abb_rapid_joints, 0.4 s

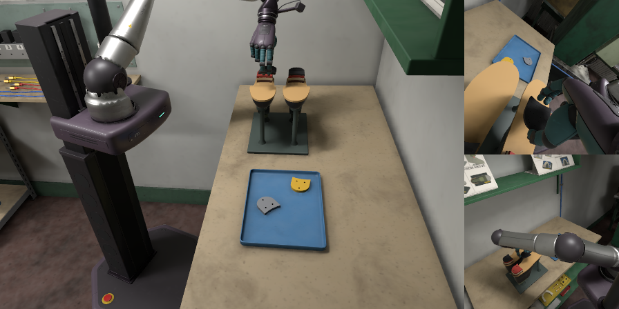R joints -86 55 -53 65 9 96 119, 386 393 1084, 0 -1 -100, 20 -98 1, 55, tips 15 11 124, 24 80 125, 6 81 125, -10 41 63, -21 39 57. Torso joints 750. Base. Camera 813 -661 1576, -39 70 -60, 89 45 -6
MoveAbsJ [-86.1,55.2,-52.6,65.1,9.0,95.7,118.9], vmax, fine, tool0;
g_MoveTo 54.9;
Set_thumb [14.9,10.9,124.1];
Set_index [23.8,80.4,125.2];
Set_middle [6.4,81.2,125.2];
Set_ring [-9.5,40.9,63.4];
Set_little [-21.3,39.3,57.3];
Set_torso [750.3];
Set_base [0.0,0.0,0.0];

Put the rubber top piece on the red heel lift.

MoveAbsJ [-89.4,58.5,-49.5,55.5,9.7,100.4,121.1], vmax, fine, tool0;
g_MoveTo 40.3;
Set_thumb [14.9,13.8,124.0];
Set_index [23.7,79.2,125.2];
Set_middle [6.4,80.0,125.1];
Set_ring [-9.6,40.8,64.1];
Set_little [-21.1,39.2,57.2];
Set_base [0.1,-0.1,0.0];
